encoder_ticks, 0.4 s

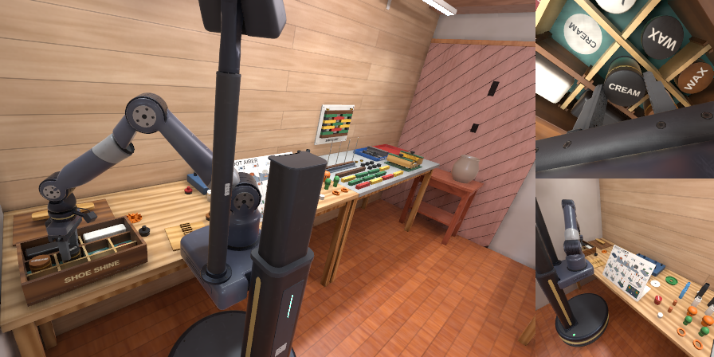R joints -62 54 74 0 52 -1, 304 468 68, 0 1 -100, -89 45 0, 49. Torso joints 505. Base. Camera -588 481 688, 68 -62 -39, -62 -77 12
1338,2662,2886,2049,2638,2037,49,505,0,0,2048

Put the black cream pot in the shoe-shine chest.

1339,2668,2885,2049,2633,2037,64,505,0,0,2048
